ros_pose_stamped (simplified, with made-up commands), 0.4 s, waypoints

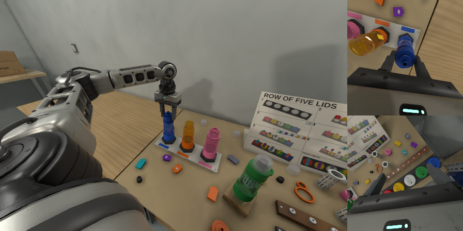R 460 -359 1109, 49 -9 -86, -17 -99 0, 110. L 416 404 969, 0 0 -100, -26 97 0, 49. Base. Head 44 33. Camera 103 62 1277, 60 58 -55, 70 -71 0
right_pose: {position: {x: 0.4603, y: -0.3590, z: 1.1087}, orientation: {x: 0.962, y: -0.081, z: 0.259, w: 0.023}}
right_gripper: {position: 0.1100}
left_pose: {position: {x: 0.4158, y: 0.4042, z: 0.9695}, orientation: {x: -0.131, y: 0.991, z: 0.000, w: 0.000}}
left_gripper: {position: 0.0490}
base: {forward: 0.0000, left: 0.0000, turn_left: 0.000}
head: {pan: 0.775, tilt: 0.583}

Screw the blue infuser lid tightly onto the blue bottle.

right_pose: {position: {x: 0.4605, y: -0.3588, z: 1.1086}, orientation: {x: 0.962, y: -0.081, z: 0.259, w: 0.024}}
left_pose: {position: {x: 0.4159, y: 0.4043, z: 0.9673}, orientation: {x: 0.089, y: 0.996, z: 0.000, w: 0.000}}
left_gripper: {position: 0.0390}
